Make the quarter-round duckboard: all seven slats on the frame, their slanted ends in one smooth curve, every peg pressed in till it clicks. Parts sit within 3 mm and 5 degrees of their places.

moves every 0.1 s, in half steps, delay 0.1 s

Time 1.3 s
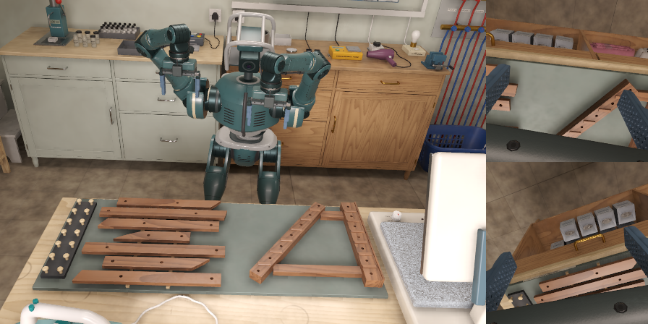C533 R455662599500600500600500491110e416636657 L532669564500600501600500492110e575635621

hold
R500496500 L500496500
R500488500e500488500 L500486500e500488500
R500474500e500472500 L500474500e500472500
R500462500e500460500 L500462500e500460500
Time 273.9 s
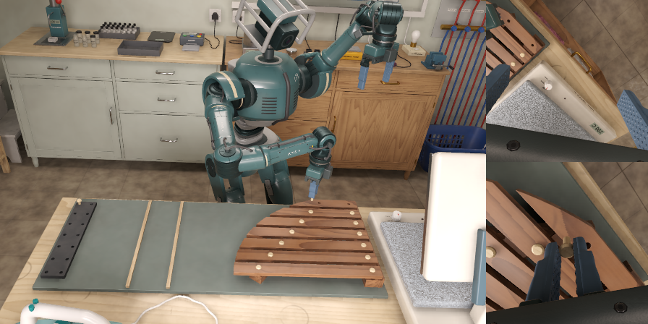C533 R574717534499600501541500591015e501673513 L613629567500600500580500560110e620593639

R528508510501490498500
R515504504
R506502502
hold
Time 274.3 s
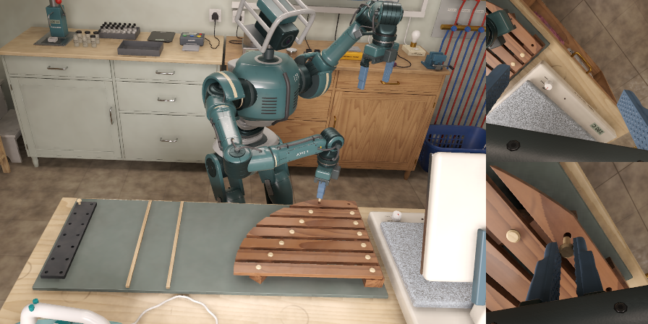C533 R579718535499600501536499593015e508674515 L613629567500600500580500560110e620593639

hold
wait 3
R500506500
R500510500
R500514500
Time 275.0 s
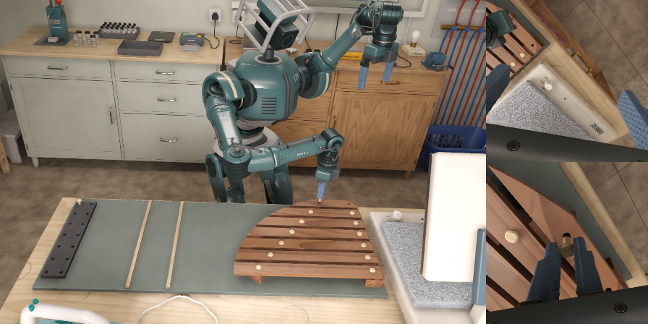C533 R579719536499600501536499593015e508674515 L613629567500600500580500560110e620593639

R500512500
R500512500
R501510498
hold
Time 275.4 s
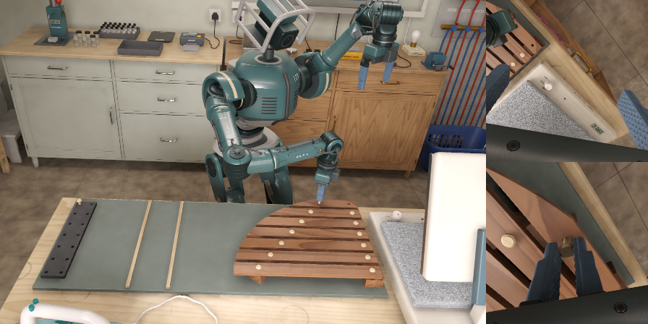C533 R580721536499600501536499593015e508675515 L613629567500600500580500560110e620593639

hold
hold
R499504502
R500510500
R500514500
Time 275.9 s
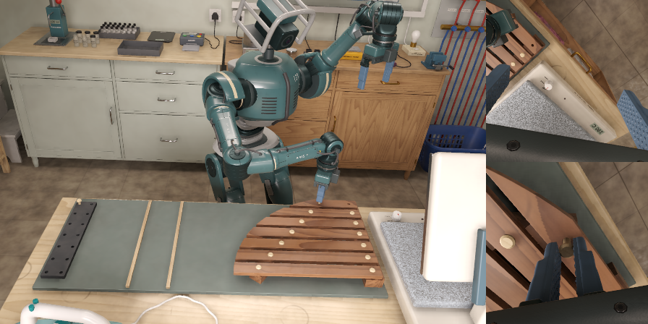C533 R580722536499600501536499593015e508676515 L613629567500600500580500560110e620593639

R500514500500500500510
R500514500
hold
hold
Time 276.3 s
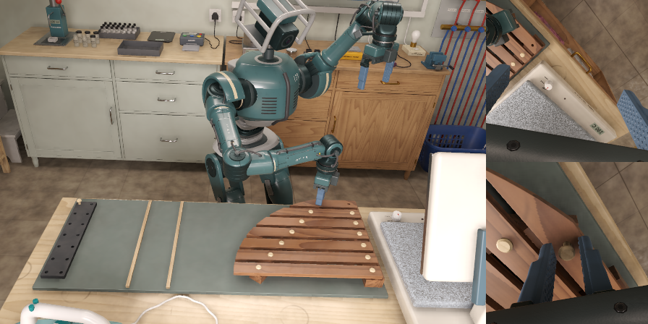C533 R580724536499600501536499593025e507677516 L613629567500600500580500560110e620593639

R500496500
R500484500
R498474499
R496480486
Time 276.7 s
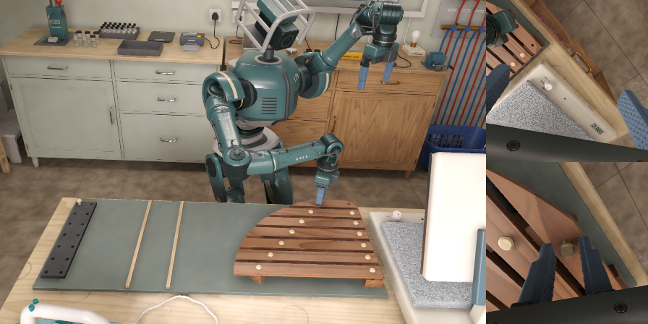C533 R580722535500600501536499593025e508676515 L613629567500600500580500560110e620593639

R490492474
R492504478
R497512490
R500522500
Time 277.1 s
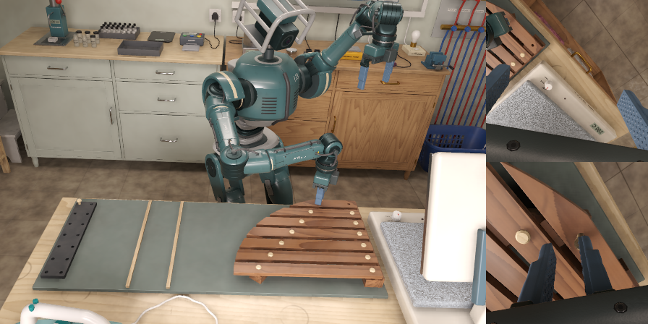C533 R578721532500600501536499593025e505675515 L613629567500600500580500560110e620593639

R500530500
R500536500
R500544500
R500538500
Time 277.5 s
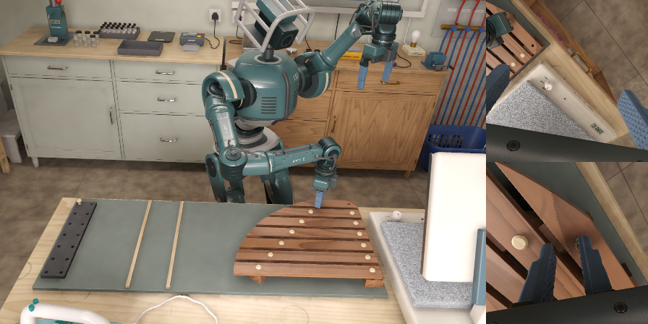C533 R578725532500600501536499593024e505677515 L613629568500600500580500560110e620593639

hold
hold
hold
hold
R500508500
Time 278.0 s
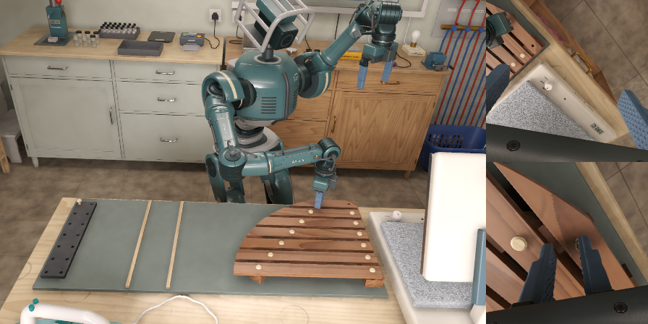C533 R578725532501600502536498593024e505677515 L613629568500600500580500560110e620593639

R496486499
R475470493499508502500e477478490
R447460486497518500500
R418472481499528502500
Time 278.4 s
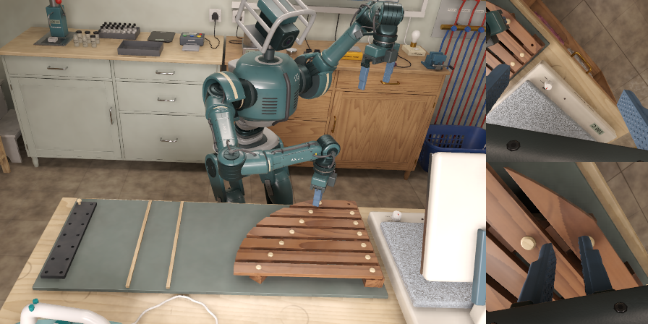C533 R575721531499600502539499592025e503676514 L613629567500600500580500560110e620593639

R401484478500534500500
R392494476500536500500
R391496477500536500500
R394500480502536501500
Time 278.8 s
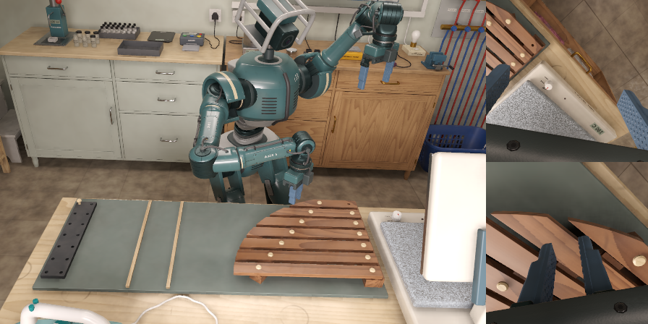C533 R554718526500600501560499580025e483673513 L613629567500600500580500560110e620593639

R394500480502538501500
R392500481502538501500
R390500484502538501500
R390500484499536502500
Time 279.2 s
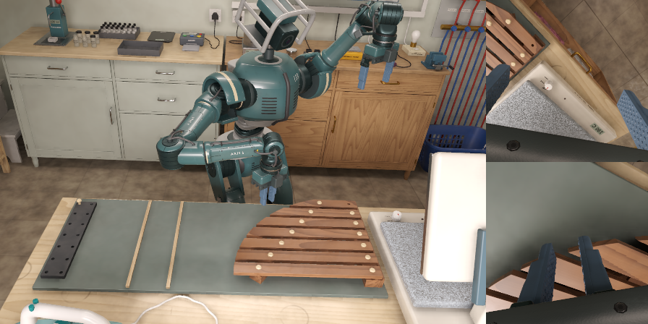C533 R531717522500600501580499560025e459671518 L613629567500600500580500560110e620593639

R392502486499536502500
R390500487500538500500
R389500489502538501500
R389500492502538501500
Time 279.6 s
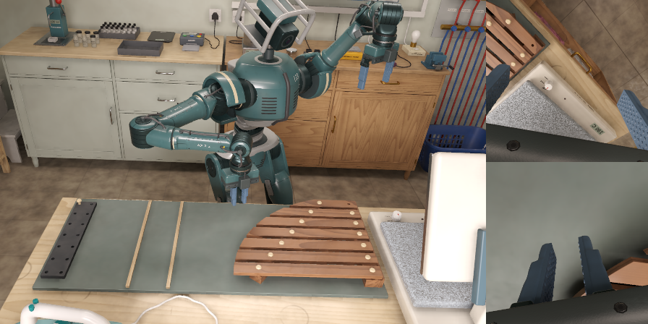C533 R507717519500600501593500536025e436662532 L613629567500600500580500560110e620593639

R392500491500536500500
R391500493500536500500e440450598
R388500496500538500500e453458598
R390500497499538502500
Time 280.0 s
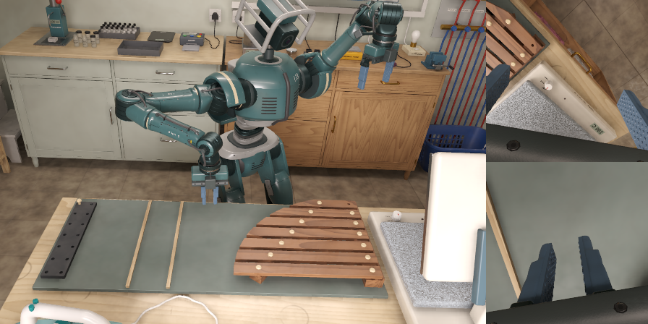C533 R484717518500600501600500510025e421650552 L613629567500600500580500560110e620593639

R390500497500538503500
R389500499502538501500
R389500502500536500500
R389500504500536500500
